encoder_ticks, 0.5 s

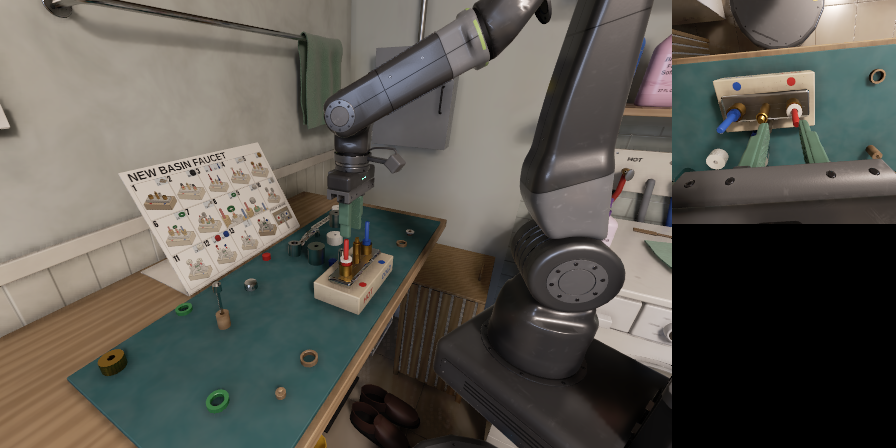R joints -41 14 105 0 60 15, 366 183 171, 0 0 -100, -44 90 0, 35. Torso joints 485. Base. Camera -89 521 441, 76 -50 -42, -55 -83 0
1578,2213,3239,2049,2736,2219,35,485,0,0,2048

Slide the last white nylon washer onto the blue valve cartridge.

1786,2206,3232,2049,2751,2011,35,485,0,0,2048
